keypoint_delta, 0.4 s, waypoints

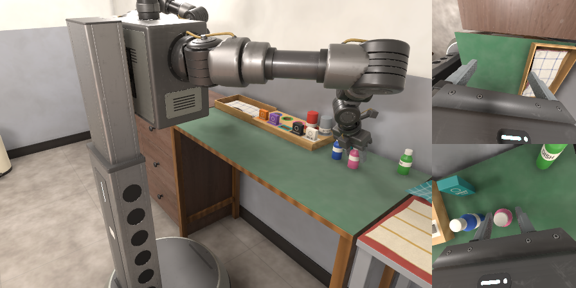R 464 501 910, 40 88 24, 51 1 -86, 48. L -75 380 1447, 1 100 0, 88 -1 47, 110. Base. Camera 547, -1 44 90, 100 2 0

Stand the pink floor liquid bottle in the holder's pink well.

R500500500503500495497500505 L500500500
